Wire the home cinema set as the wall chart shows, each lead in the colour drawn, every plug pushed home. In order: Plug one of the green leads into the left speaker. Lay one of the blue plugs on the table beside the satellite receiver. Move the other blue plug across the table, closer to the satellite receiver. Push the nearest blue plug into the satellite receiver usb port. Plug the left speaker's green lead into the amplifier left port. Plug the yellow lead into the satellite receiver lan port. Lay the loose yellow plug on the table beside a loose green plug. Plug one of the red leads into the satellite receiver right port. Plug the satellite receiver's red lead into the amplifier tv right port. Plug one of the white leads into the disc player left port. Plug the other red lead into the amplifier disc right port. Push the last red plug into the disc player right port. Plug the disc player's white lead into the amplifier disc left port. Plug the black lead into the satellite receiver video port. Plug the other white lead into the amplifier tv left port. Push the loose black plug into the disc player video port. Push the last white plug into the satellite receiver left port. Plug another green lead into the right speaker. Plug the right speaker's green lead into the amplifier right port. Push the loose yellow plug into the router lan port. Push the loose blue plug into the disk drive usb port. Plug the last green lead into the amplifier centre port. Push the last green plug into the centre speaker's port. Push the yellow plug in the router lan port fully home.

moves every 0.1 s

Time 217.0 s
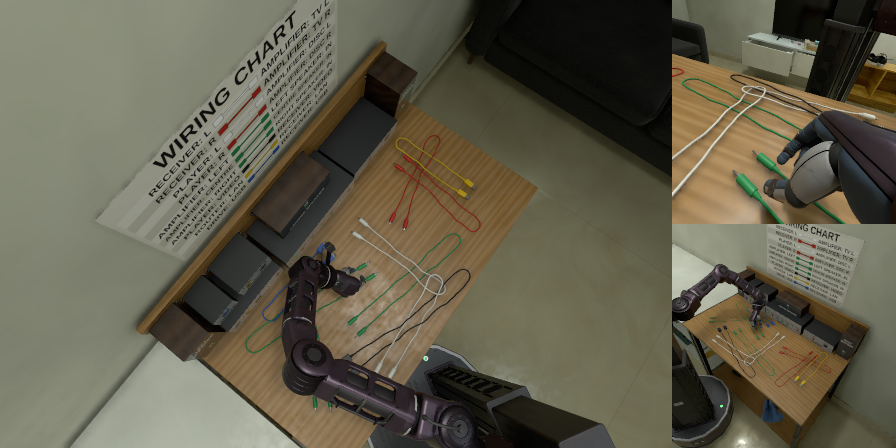C575 R514795290532587538576500435010t512523605i513555605m505537562r492534556l482533550e486719233

hold
R505508507
R508516513
R508519514
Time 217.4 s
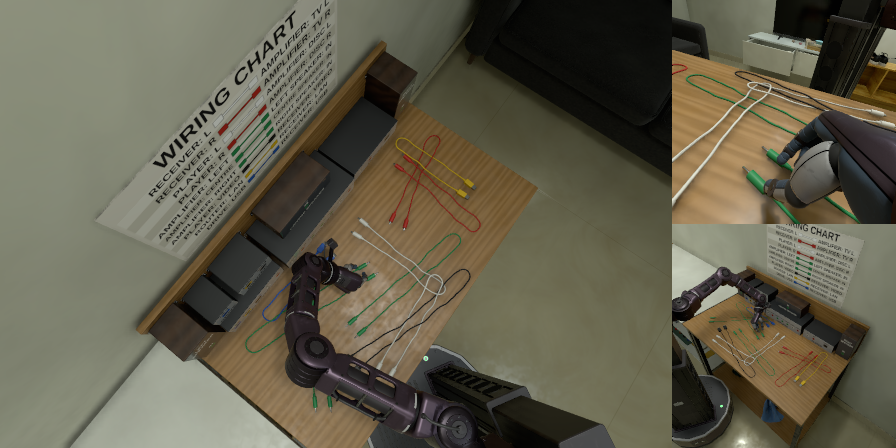C575 R516799293533587538576500435010t512523605i513555605m505537562r492534556l482533550e487723236

R507518510
R504515505
R502512501
R501507499
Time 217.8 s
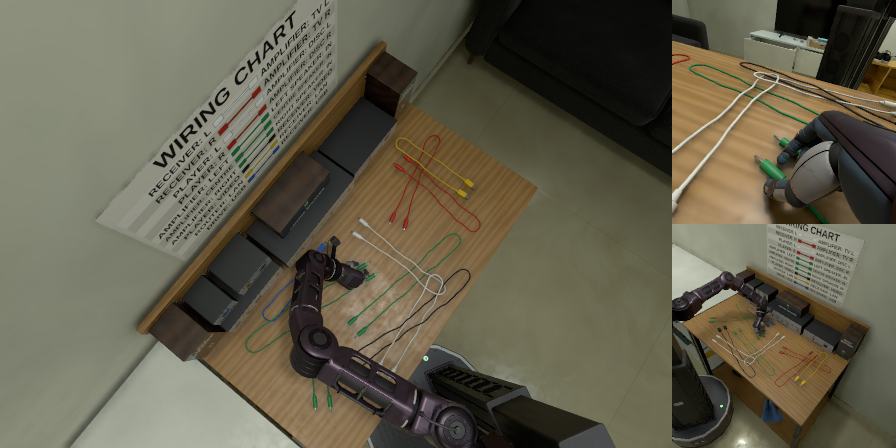C575 R518806296533586538576500435010t512523605i513555605m505537562r492534556l482533550e488729240

hold
hold
R500501500
R500502500
hold
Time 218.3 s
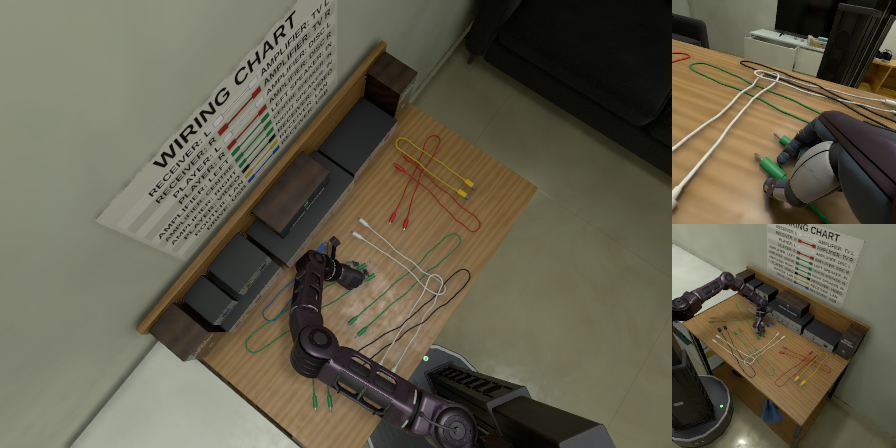C575 R518806296532587538576500435009t513524604i513555605m505537562r492534556l482533550e489729240

hold
Rt499505500i500496500
hold
Rt499506500i500495500
Rt499506499i501495500
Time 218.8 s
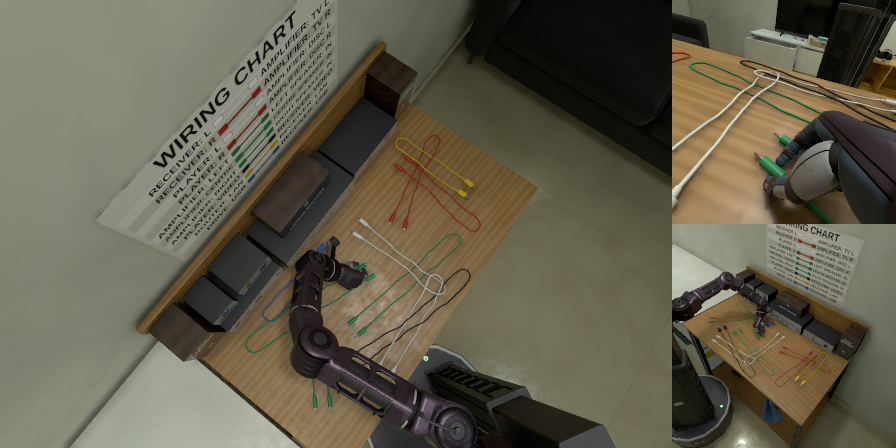C575 R517806296532587539576500436006t514526605i513551605m505537562r492534556l482533550e489729240

Rt499507499i501495500
Rt499504499i500499500
R502502499t499508498i501494498m500500499r500500499l500500499
Rt500514495i502488495m500500497r500500497l500500498
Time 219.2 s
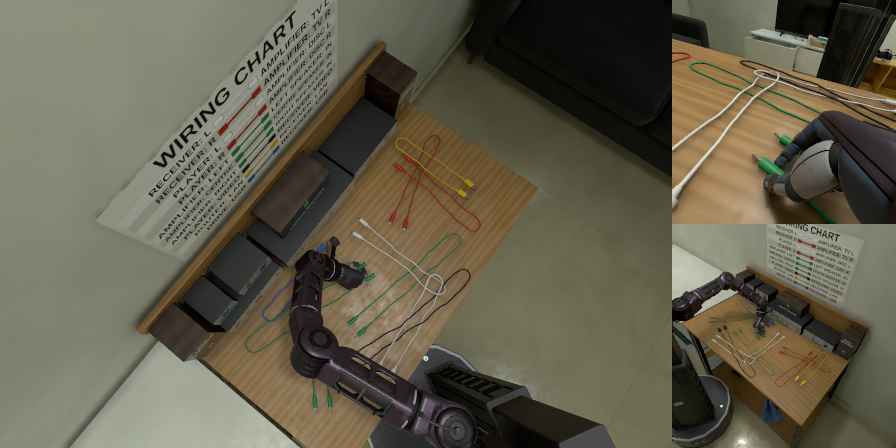C575 R517806296532586539576500435003t514527605i513549606m505537562r492534556l482533550e489729240

R502501499t500519493i502484493
R502498499i502485494m500500497l501500498
R502494499m500500497r500500498l501500498
R501490499t501515495i503487495r500500498
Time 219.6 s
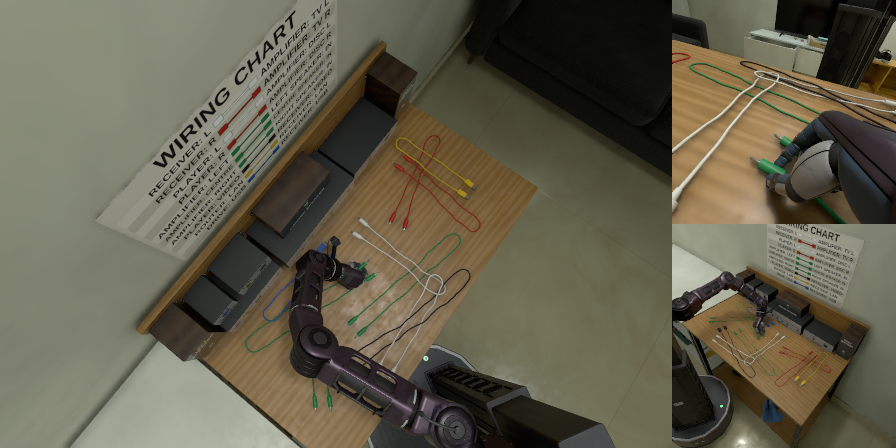C575 R518805296532587538576500435001t513529604i513548605m505537558r492534553l483533548e488728240

R500487499t502509497i502492497m500500497r500500498l500500498
R501486499t502507498i501493498r500500498l500500498
R501486499m500500498r500500498
Rm500500498r500501498l500501498
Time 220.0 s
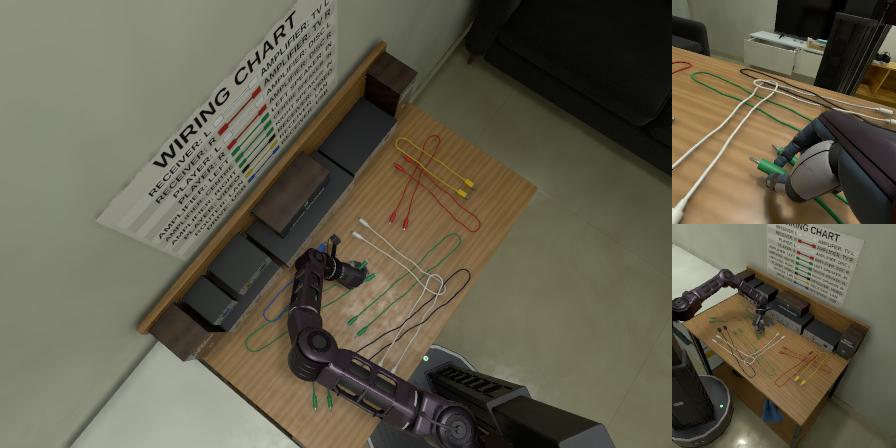C575 R518800296532587538576500435002t513529604i513549606m505537556r492533550l482533545e488724239

R501497500l500501499
R501499500
hold
hold
Rr500501499l500501499
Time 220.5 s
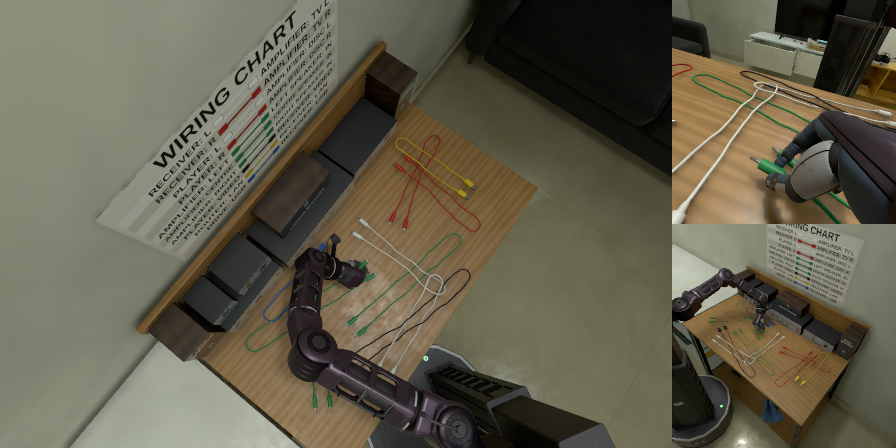C575 R518799296532587538576500435002t513529604i513549606m505537554r492534549l482534544e488724239

R500495499
R500487499
R501477499e501484498
R501467499e502476496
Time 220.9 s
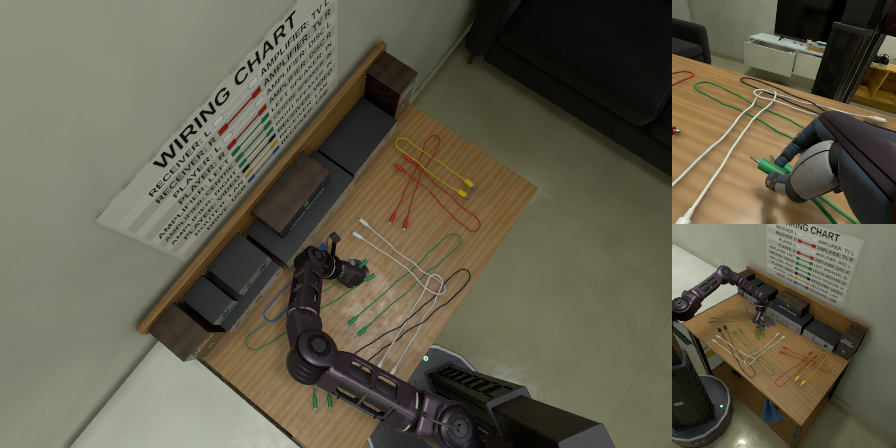C575 R518792296532587538576500435002t513529604i513549606m505537554r492535548l482535543e488720238

R501463499
R501464499t502508498i501491497
R501473499t503510497i502490496m500501499
R500487500t502508498i501491497r499501499
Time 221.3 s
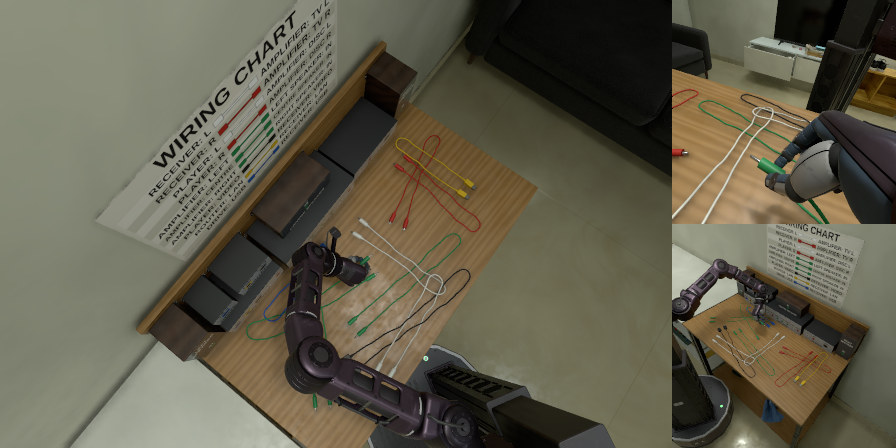C575 R518779296532587538576500435002t514529605i513549605m505538554r492535548l482535543e489710235

Ri501493498
Rt501508498
hold
R501499499t501507498i501492497m500500501r500500501 B504502501
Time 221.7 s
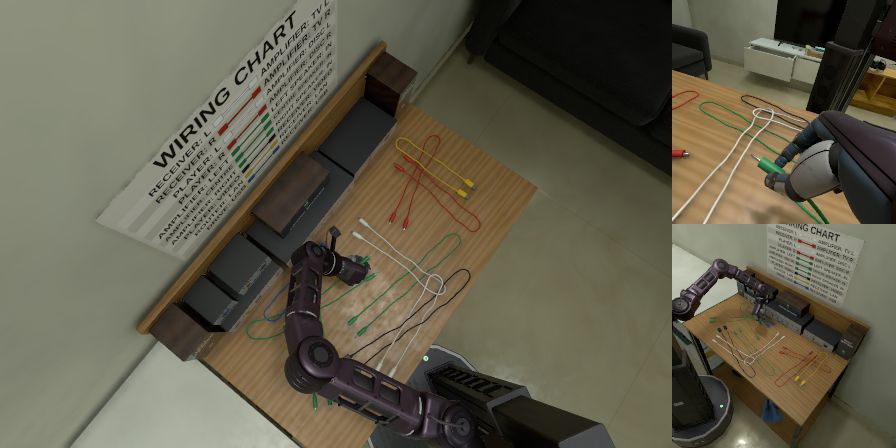C575 R518779296532587538576500435002t514529605i513549606m506538553r491536547l482535543e489710235

B514508505
B523513509
B525514510
B518510507
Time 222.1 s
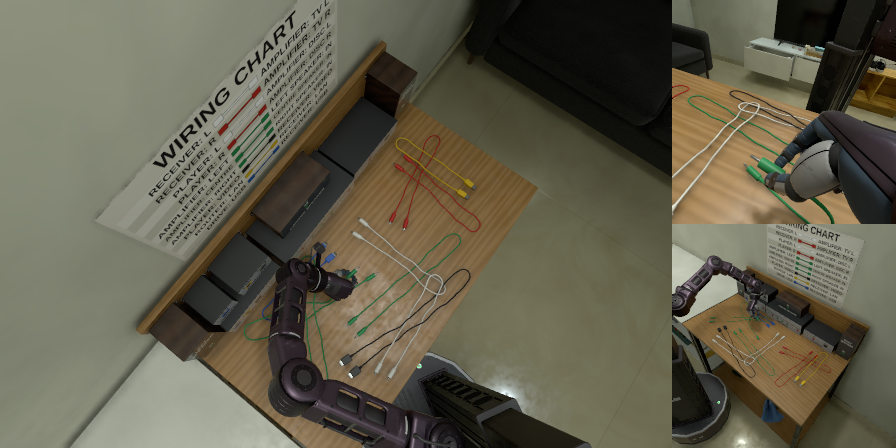C575 R508778285532586539578500437002t514529605i513549605m506538554r491536548l482535543e481710225

hold
hold
hold
R500499498
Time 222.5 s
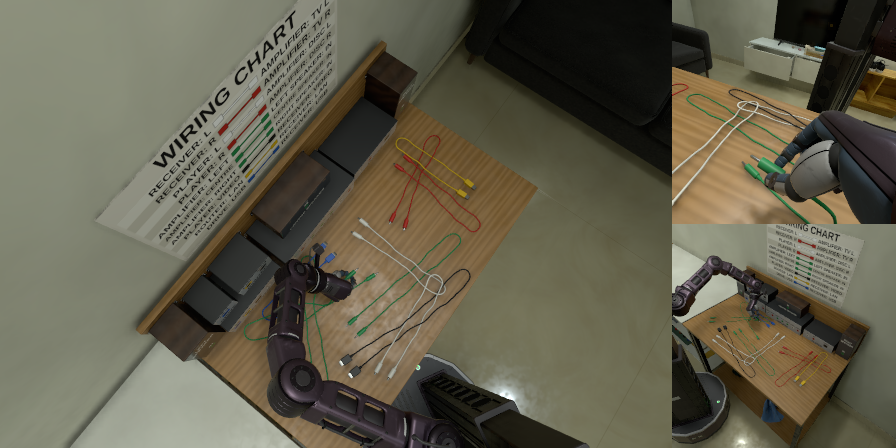C575 R508779286531587539578500437002t514529605i513549605m506538554r491536548l482535543e480710224

hold
hold
hold
hold
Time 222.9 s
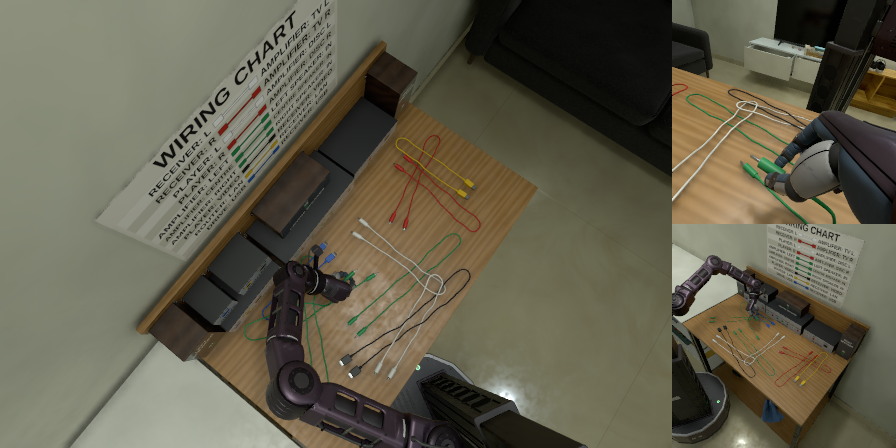C575 R508779285531587539578500437002t514529605i513549605m506538554r491536548l482535543e480710223

R493500493500495500500
R485501487500489500500
R481502483500484500500
R480503483500482500500t500508498i501491497
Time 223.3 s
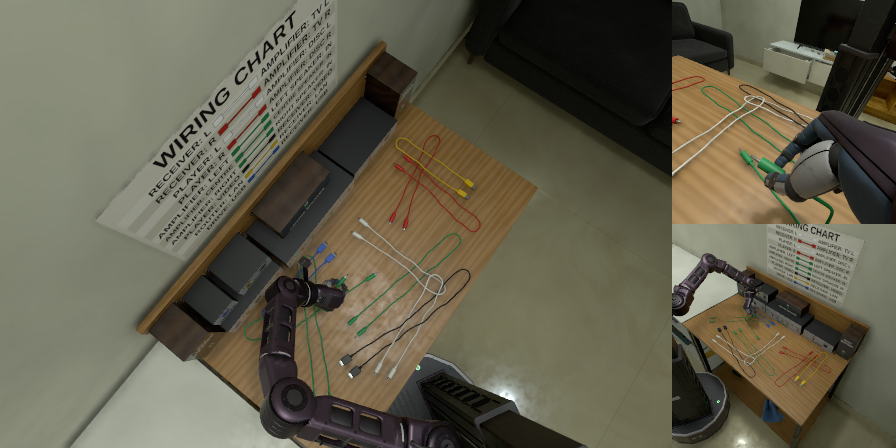C575 R501780280524587544588500452002t514529605i513549605m506538554r491536548l482535543e478709216

R481502484500482500500
R482502485500482500500t501510497i502490496m500500499r500500499
R483502486500482500500t502512496i502488496
R484502486500482500500t502507498i501493498
